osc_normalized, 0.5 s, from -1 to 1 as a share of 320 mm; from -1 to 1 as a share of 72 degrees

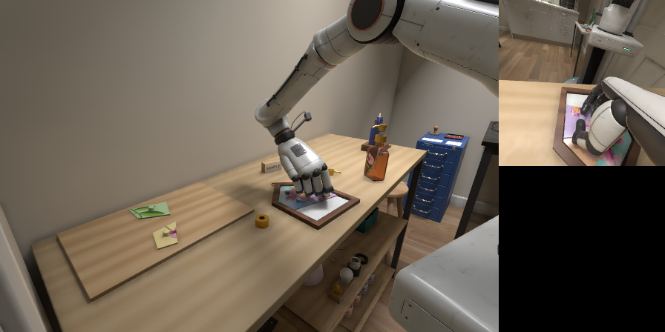R 584 -70 10, -5 -34 -94, -99 15 0, 5, tips 24 47 154, 26 83 157, 9 62 96, -14 59 85, -30 58 77. Base. Camera 48 454 387, 83 -43 -36, -47 -88 -1

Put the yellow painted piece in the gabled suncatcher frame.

[0.005, 0.059, 0.180, 0.002, -0.007, -0.047, 0.84, 0.000, -0.015, 0.003, -0.003, 0.024, 0.000, 0.000, 0.001, 0.022, 0.001, -0.008, 0.024, -0.002, -0.003, 0.015, 0.000, 0.000, 0.000]
